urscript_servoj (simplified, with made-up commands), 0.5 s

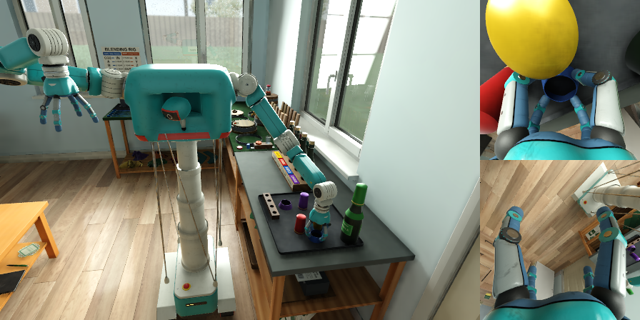R joints 82 81 -51 116 -68 105 148, 367 -317 548, 0 0 -100, 0 100 0, 126, tips 0 -73 123, 72 0 123, 0 72 123, -72 0 123. L joints 16 35 -3 53 -142 74 85, 393 540 30, -1 -1 -100, -17 99 0, 52, tips 0 32 123, 31 0 123, 0 -33 123, -34 0 123. Torso joints 584. Base. Camera 1194 75 793, -89 14 -44, 15 99 2
right: servoj([1.4375, 1.4180, -0.8986, 2.0308, -1.1832, 1.8378, 2.5881])
right: rq_move(0)
right: set_thumb([0.000, -0.073, 0.123])
right: set_index([0.072, 0.000, 0.123])
right: set_middle([0.000, 0.072, 0.123])
right: set_ring([-0.072, 0.000, 0.123])
left: servoj([0.2838, 0.6191, -0.0532, 0.9266, -2.4861, 1.2936, 1.4850])
left: rq_move(151)
left: set_thumb([0.000, 0.032, 0.123])
left: set_index([0.031, 0.000, 0.123])
left: set_middle([0.000, -0.033, 0.123])
left: set_ring([-0.034, 0.000, 0.123])
set_torso([0.584])
set_base([0.000, 0.000, 0.0000])

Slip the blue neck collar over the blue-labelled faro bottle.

right: servoj([1.4358, 1.4184, -0.8991, 2.0317, -1.1844, 1.8362, 2.5876])
left: servoj([0.2231, 0.6820, -0.0157, 1.1754, -2.4580, 1.4699, 1.5645])
left: rq_move(156)
left: set_thumb([0.000, 0.030, 0.123])
left: set_index([0.030, 0.000, 0.122])
left: set_middle([0.000, -0.032, 0.123])
left: set_ring([-0.032, 0.000, 0.122])
set_base([0.000, 0.000, -0.0006])
